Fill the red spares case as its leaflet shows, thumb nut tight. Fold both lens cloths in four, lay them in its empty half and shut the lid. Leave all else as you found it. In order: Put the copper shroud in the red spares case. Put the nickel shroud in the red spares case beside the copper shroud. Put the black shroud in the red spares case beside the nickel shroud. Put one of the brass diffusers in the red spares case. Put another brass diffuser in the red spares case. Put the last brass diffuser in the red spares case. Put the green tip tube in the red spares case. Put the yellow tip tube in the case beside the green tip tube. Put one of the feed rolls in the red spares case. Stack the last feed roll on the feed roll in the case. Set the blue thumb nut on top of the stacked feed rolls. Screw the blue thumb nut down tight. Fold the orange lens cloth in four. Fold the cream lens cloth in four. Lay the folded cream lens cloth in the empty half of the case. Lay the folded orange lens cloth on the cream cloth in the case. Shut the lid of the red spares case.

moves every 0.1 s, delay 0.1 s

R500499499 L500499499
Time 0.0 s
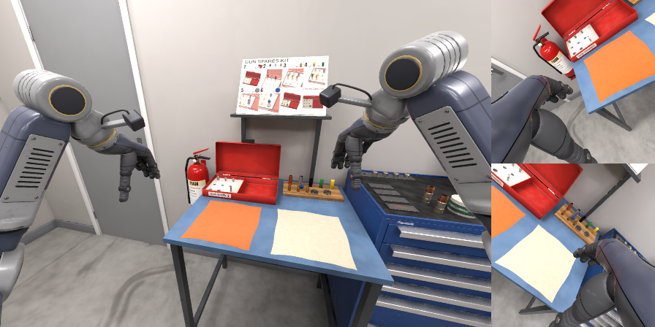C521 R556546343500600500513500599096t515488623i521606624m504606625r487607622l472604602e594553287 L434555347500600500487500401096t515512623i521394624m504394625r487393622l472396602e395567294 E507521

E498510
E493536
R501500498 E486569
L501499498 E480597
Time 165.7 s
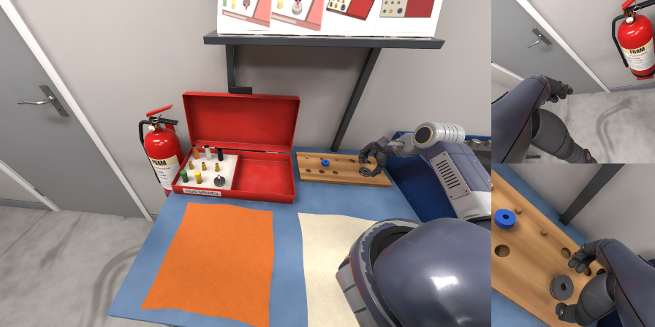C542 R611615367500600500499500600056t515511624i523582625m506582625r490540566l479539559e613585266 L378545297500600500541500409096t515512623i521394624m504394625r487393622l472396602e373557232 E476542

R500502499
R499504499e501498499
R499504498e501499499
R500503498
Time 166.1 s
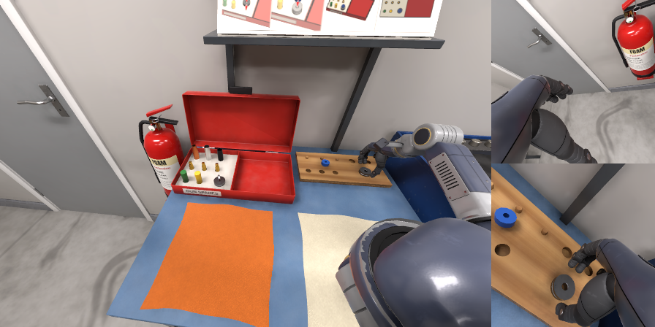C542 R611616367500600500499500600056t515511624i523582625m506582625r490540566l479539559e613585265 L378545297500600500541500409096t515512623i521394624m504394625r487393622l472396602e373557232 E476542

R500504499
R500505499
R499505498
R499503498
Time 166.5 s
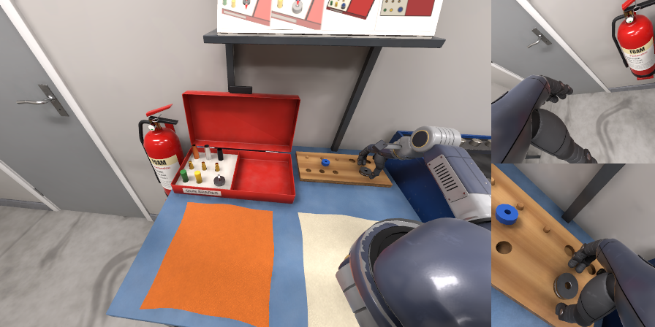C542 R611618366500600500499500600056t515511624i523582625m506582625r490540566l479539559e613586265 L378545297500600500541500409096t515512623i521394624m504394625r487393622l472396602e373557232 E476542

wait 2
R500499499
hold
Rt500507500i500495500m500496500
hold
Ri500495500m500496500
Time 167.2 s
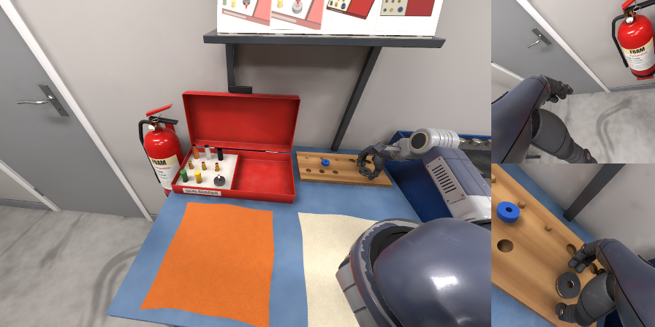C542 R610619366500600500499500600051t515514624i523580625m506580625r490540566l479539559e612586265 L378545297500600500541500409096t515512623i521394624m504394625r487393622l472396602e373557232 E476542

Rt500504500i500495500m500496500
Rm500496500
Rt500503500i500496500m500496500
Rt500503500i500496500m500496500
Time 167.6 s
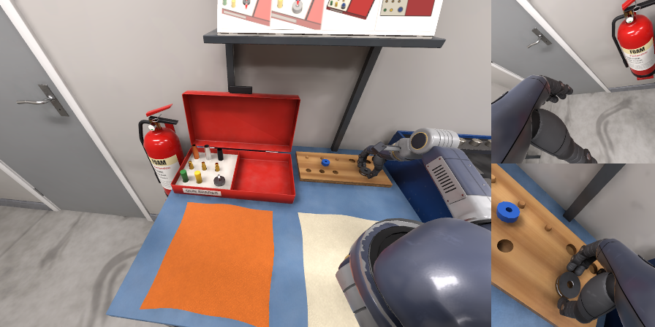C542 R610619366500600500499500600041t515519624i523575625m506575625r490540566l479539559e613586265 L378545297500600500541500409096t515512623i521394624m504394625r487393622l472396602e373557232 E476542

Rt500503500i500496500m500496500
Rt500500501i500496500m500496500
Rt500498500i500501500m500496500
R500500499t500504500i500499500m500499500
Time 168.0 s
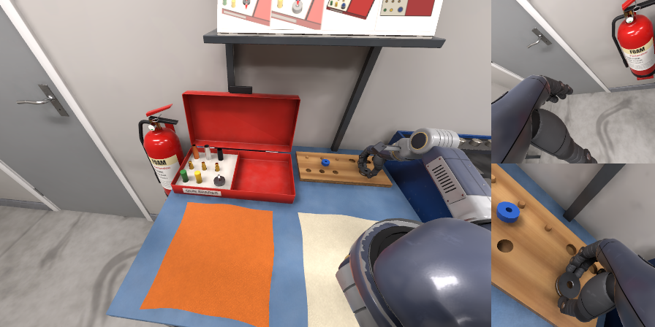C542 R610619366500600500499500600036t515520625i523571625m506571625r490540566l479539559e613586265 L378545297500600500541500409096t515512623i521394624m504394625r487393622l472396602e373557232 E476542

Rt501511498i500497499m500499499r500500498l500501498
Rt501512498i500496499m500498499r500500497l501500497
Rt500508498l501500497
Rt500508498i499496499m500496499r500500497l501501498
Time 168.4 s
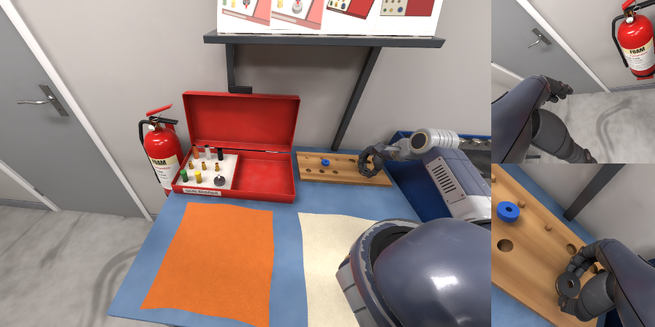C542 R610619366500600500499500600034t515522624i524571625m506571625r490540563l479539557e612586265 L378545297500600500541500409096t515512623i521394624m504394625r487393622l472396602e373557232 E476542

Rr500500497l500500498
Rt501509499i499495500m500495499l500500498
Rr500500497l500500498
hold
Ri500495499m500496499r500501497l500501498
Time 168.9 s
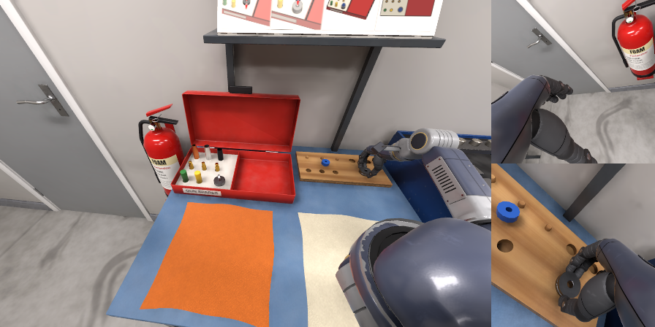C542 R610619366500600500499500600034t515522624i523571625m506570625r491540560l479540554e612586265 L378545297500600500541500409096t515512623i521394624m504394625r487393622l472396602e373557232 E476542

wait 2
Rr499501499l500501499
hold
R499499498
Rr500502499
hold
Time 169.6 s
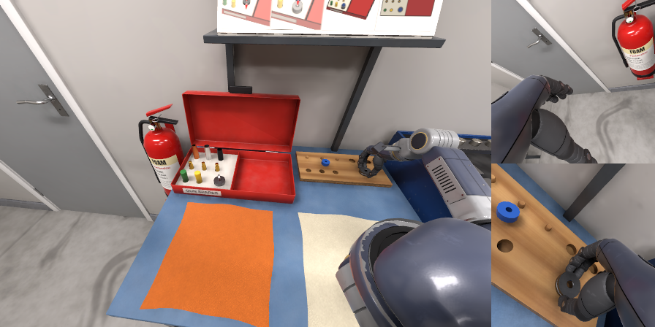C542 R610619366500600500499500600033t515522624i524571625m506570625r490541557l478541552e612586265 L378545297500600500541500409096t515512623i521394624m504394625r487393622l472396602e373557232 E476542

hold
R500497499
R500494499
R500492499
R499492499
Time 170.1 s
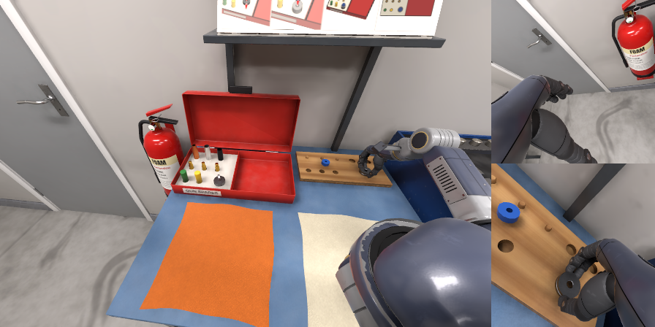C542 R610618366500600500499500600033t515522624i524571625m506570625r490543556l478541551e613586265 L378545297500600500541500409096t515512623i521394624m504394625r487393622l472396602e373557232 E476542

R499492499
R500493499t501511498i499494499m500495499
R500495499t501513497
Rt501514497i499493498m500494498
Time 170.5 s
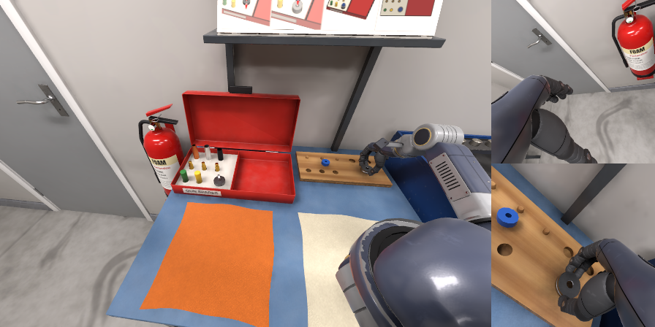C542 R610615366500600500499500600033t515522624i524571625m506570625r490543556l478541551e613585265 L378545297500600500541500409096t515512623i521394624m504394625r487393622l472396602e373557232 E476542

hold
hold
R493490495
R485482492
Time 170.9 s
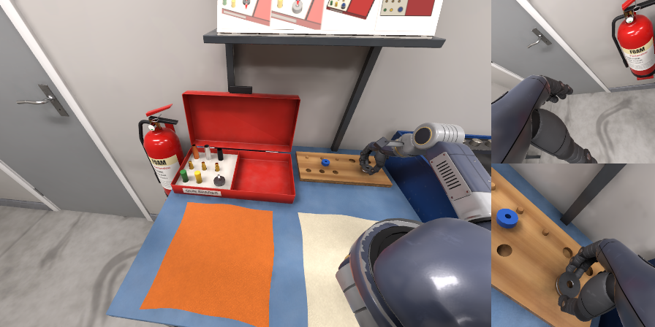C542 R610615366500600500499500600033t515522624i524570625m506570625r490543556l478541551e613585265 L378545297500600500541500409096t515512623i521394624m504394625r487393622l472396602e373557232 E476542

R482479490e503489497
R480480490500499500500e503488497
R470486491500494500500e501495500
R459493492500488500500e500499503
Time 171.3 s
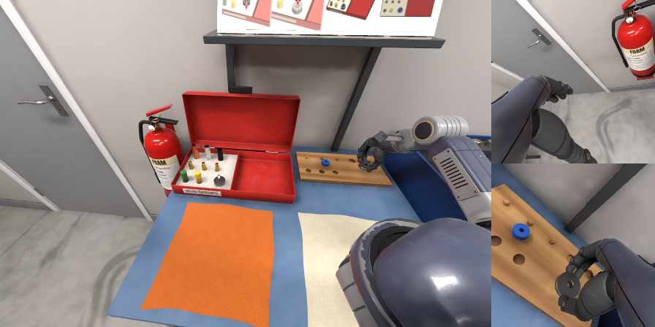C542 R603608363500600500498500600033t515522624i524570625m506570625r490543556l478541551e614581263 L378545297500600500541500409096t515512623i521394624m504394625r487393622l472396602e373557232 E476542

R453496493500485500500
R453496492499485500500
R453496492499485501500
R453496492500486501500e499499511
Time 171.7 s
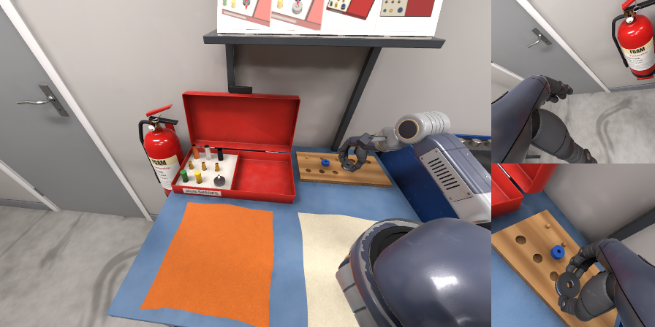C542 R581605359501600500476500597033t515522624i524570625m506570625r490543556l478541551e614582267 L378545297500600500541500409096t515512623i521394624m504394625r487393622l472396602e373557232 E476542

R453496492500486501500e499497513
R453496492500485500500e497498518
R453496492500485500500e496499520
R453496492500486500500e496498521
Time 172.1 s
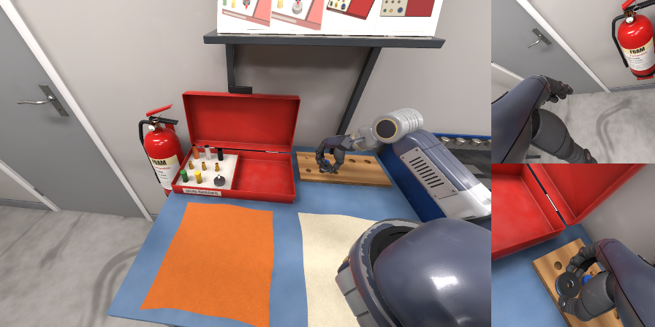C542 R561604356500600500455500589033t515522624i524570625m506570625r490543556l478541551e612581274 L378545297500600500541500409096t515512623i521394624m504394625r487393622l472396602e373557232 E476542

R453496492500486500500e494496525
R453497492500486501500e492497526
R452498494500491501500e490495529
R451499497e487492534
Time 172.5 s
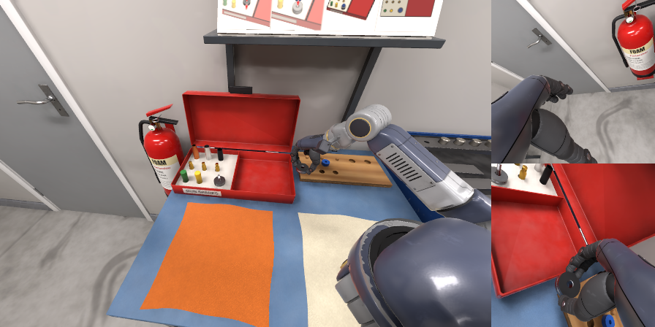C542 R543603354500600500439500580033t515522624i524570625m506570625r490543556l478541551e610579282 L378545297500600500541500409096t515512623i521394624m504394625r487393622l472396602e373557232 E476542

R449499498e483490538
R449498498e479490539
R449498498e474490540
R450499498e471490539
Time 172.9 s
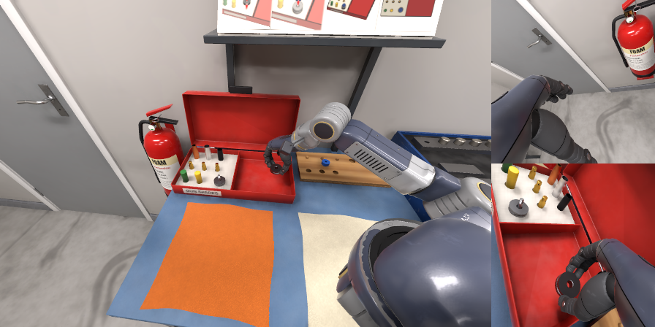C542 R521603353500600500437500578033t515522624i524570625m506570625r490543556l478541551e603575297 L378545297500600500541500409096t515512623i521394624m504394625r487393622l472396602e373557231 E476542

R450499498e468490537
R450499498e465490535
R450499498e461492533
R452500498e461493529
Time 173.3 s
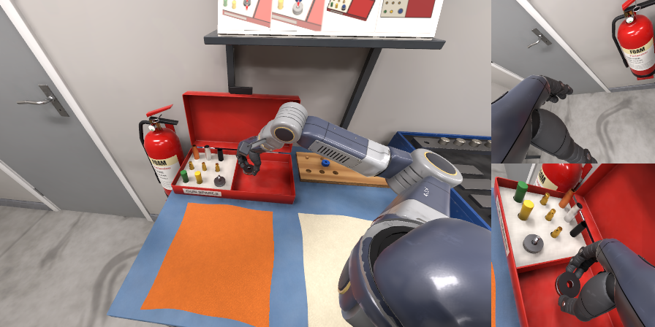C542 R498603352500600500437500578033t515522624i524570625m506570625r490543556l478541551e590571314 L379546297500600500541500409096t515512623i521394624m504394625r487393622l472396602e373557231 E476542

R465502498
R479504499
R486504499
R487505499
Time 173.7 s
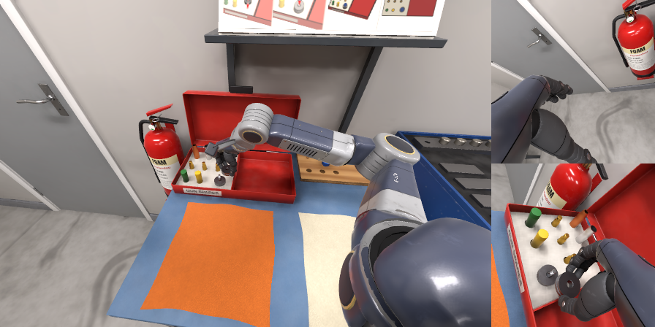C542 R482604352500600500437500578033t515522624i524570625m506570625r490543556l478541551e575569323 L379545297500600500541500409096t515512623i521394624m504394625r487393622l472396602e373557231 E476542

R486506500
R486506500
R492503499
R498500498
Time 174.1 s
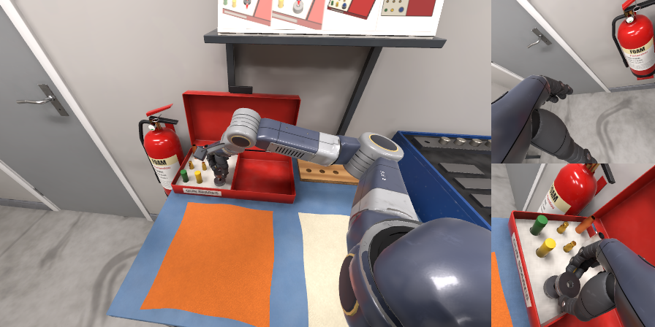C542 R476607352500600500437500578033t515522624i524570625m506570625r490543556l478541551e571570325 L379545297500600500541500409096t515512623i521394624m504394625r487393622l472396602e373557231 E476542

R501499499
hold
hold
hold
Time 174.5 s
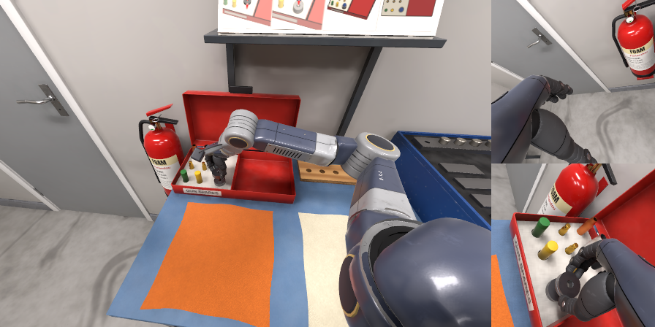C542 R475607352500600500437500578033t515522624i524570625m506570625r490543556l478541551e570570326 L379545297500600500541500409096t515512623i521394624m504394625r487393622l472396602e373557231 E476542

R501499500
R502499500
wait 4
R501501499
R501503499
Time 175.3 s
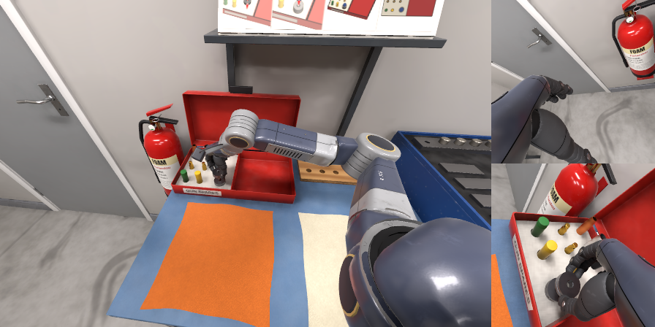C542 R476607352500600500437500578033t515522624i524570625m506570625r490543556l478541551e570570326 L379545297500600500541500409096t515512623i521394624m504394625r487393622l472396602e373557231 E476542

R501503499
R501503499
R501503499
R501503499
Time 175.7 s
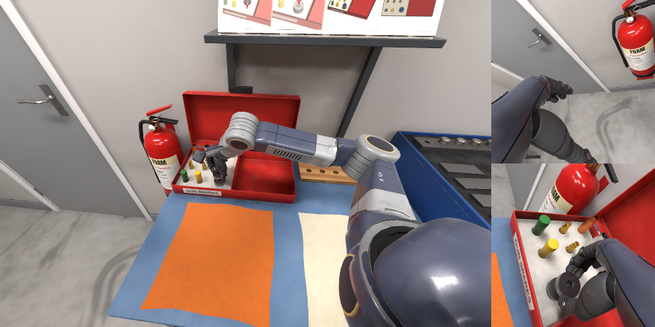C542 R476609352500600500437500578033t515522624i524570625m506570625r490543556l478541551e570571325 L379545297500600500541500409096t515512623i521394624m504394625r487393622l472396602e373557231 E476542

R501504499
R500504499e500500500
R500503499
R501503500
